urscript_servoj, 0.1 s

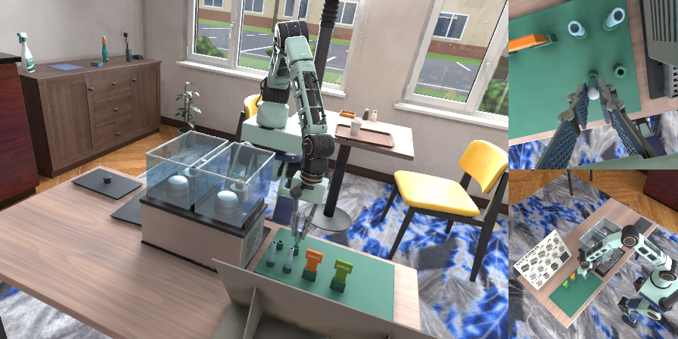R joints -20 47 16 95 -18 41 45, 484 274 99, 0 0 -100, 0 -100 0, 17. Torso joints 348. Base. Camera 1327 389 691, -85 -29 -44, -37 92 11
servoj([-0.3409, 0.8244, 0.2821, 1.6513, -0.3211, 0.7148, 0.7798])
rq_move(224)
set_torso([0.348])
set_base([0.000, 0.000, 0.0000])

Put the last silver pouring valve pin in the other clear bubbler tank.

servoj([-0.3170, 0.7493, 0.3017, 1.6671, -0.2962, 0.7760, 0.7552])
rq_move(255)
